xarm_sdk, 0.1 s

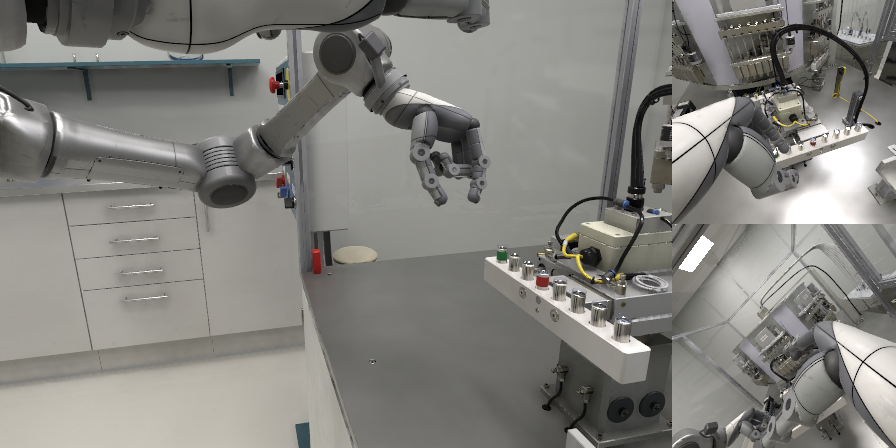R 523 -123 496, 45 88 -12, 89 -44 12, 104, tips 9 -10 133, 25 112 135, 7 113 135, -11 113 131. L 703 111 314, 1 -45 -89, -100 0 -1, 14, tips 15 -29 134, 17 -72 135, 7 -47 80, -11 -43 71. Camera 450 -417 439, 18 95 -27, 98 -19 -3
right.set_servo_cartesian([522.6, -122.7, 496.4, 134.7, -80.3, 108.4])
right.set_gripper_position(850)
right.move_thumb(8.8, -9.9, 133.1)
right.move_index(24.9, 112.2, 134.9)
right.move_middle(6.5, 112.7, 135.4)
right.move_ring(-11.4, 113.1, 131.4)
left.set_servo_cartesian([702.9, 111.1, 313.6, -179.4, -26.7, -90.1])
left.set_gripper_position(114)
left.move_thumb(15.1, -29.3, 133.7)
left.move_index(16.7, -72.0, 135.4)
left.move_middle(6.7, -46.8, 79.9)
left.move_ring(-10.9, -43.5, 71.3)

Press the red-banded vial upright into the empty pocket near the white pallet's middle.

finish()
